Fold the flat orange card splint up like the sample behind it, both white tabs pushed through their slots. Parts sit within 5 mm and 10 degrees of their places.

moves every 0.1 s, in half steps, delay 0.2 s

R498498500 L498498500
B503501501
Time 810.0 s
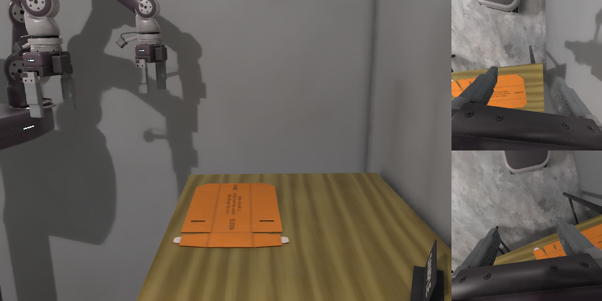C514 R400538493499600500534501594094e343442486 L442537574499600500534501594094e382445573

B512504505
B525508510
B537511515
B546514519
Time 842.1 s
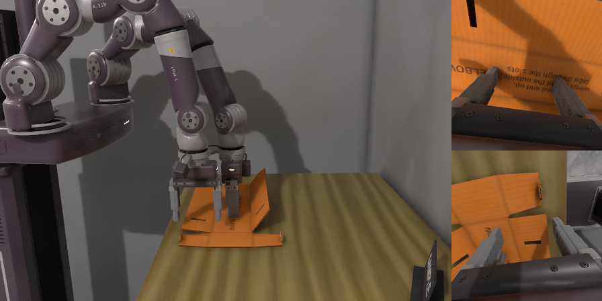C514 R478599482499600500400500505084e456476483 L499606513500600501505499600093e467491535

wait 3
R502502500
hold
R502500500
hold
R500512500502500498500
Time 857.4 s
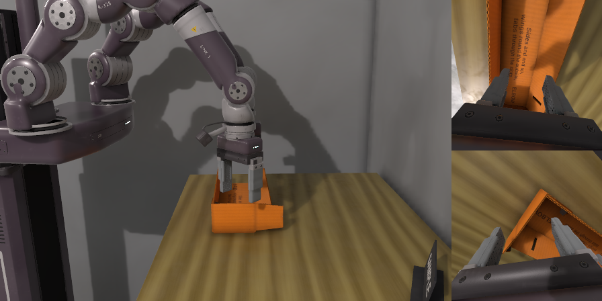C514 R505584478498600500432498574080e459476481 L510585517499600500600501495060e468480543

L512506501
hold
hold
L498498500
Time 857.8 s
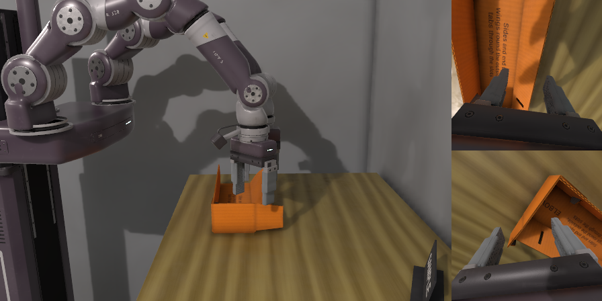C514 R509586478498600500432499574080e461478481 L517588517499600500600501495060e471484543

hold
L500498498
hold
L498498500
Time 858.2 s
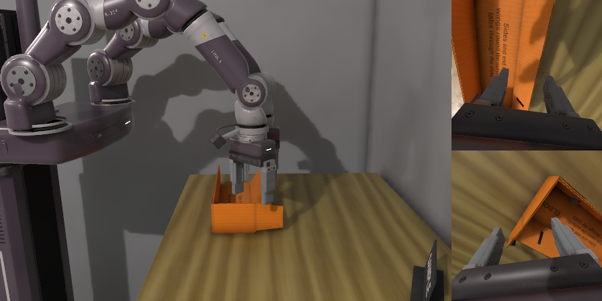C514 R509586478498600500432499574080e461478481 L517588516499600500600501495060e471485543

hold
hold
R498508502 L498532502500498498500
R500516502 L496566502500496498500
R500520502 L496576502
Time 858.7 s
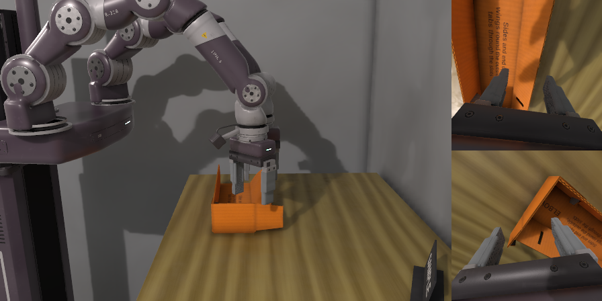C514 R509586478498600500432499574080e461479481 L517588516500600500600500495060e471486542

R500520502500500498500 L498566502
R500518502 L498546502
R500518500 L496528500498500498484
R498518500500498500500 L490514501
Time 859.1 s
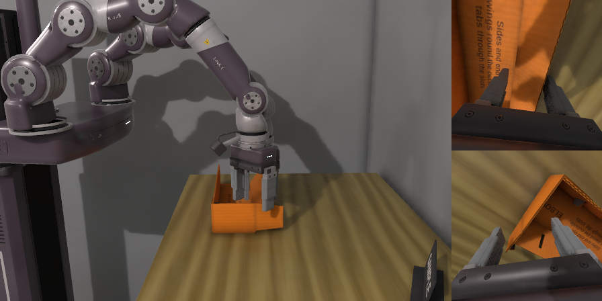C514 R509591479499600500432499574080e463482481 L517604517500600500600500497060e474496541

R498520502 L486504501500500500481
R500520502 L482504503
R502518502500498498496 L482504503500500500490
R502510504500494498500 L480504503500500500490
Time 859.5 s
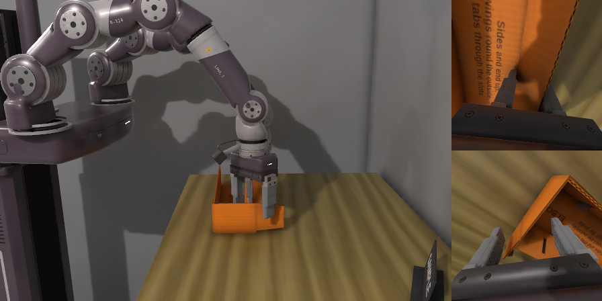C514 R509595479499600500432499573080e464486481 L515606516500600500600500497028e474496540

R500502506500492500491 L482504503500500498491
R502498508500488500500 L482504503500500498482
R505498510500484500494 L486504503
R505498512500476500500
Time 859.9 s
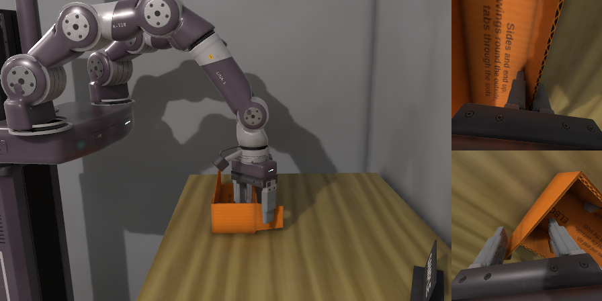C514 R510597479499600500428499570070e465487482 L512606517500600500600500497009e473495540

R503498514500470500490
R501498516500468498500
R499498516500468498488
R497498514498468500500
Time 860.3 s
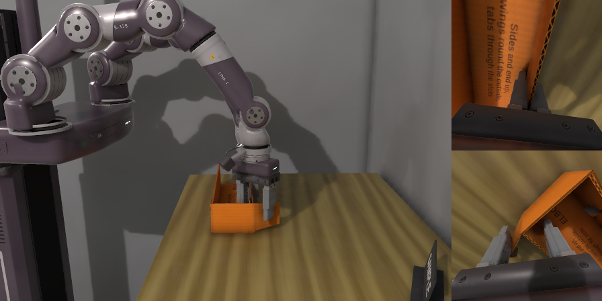C514 R511597482499600500416499555054e465487483 L511606517501600500600499497007e472494540

R495498512498468500485
R495498512500468500500
R495498510500468500490
R494498508500468500487
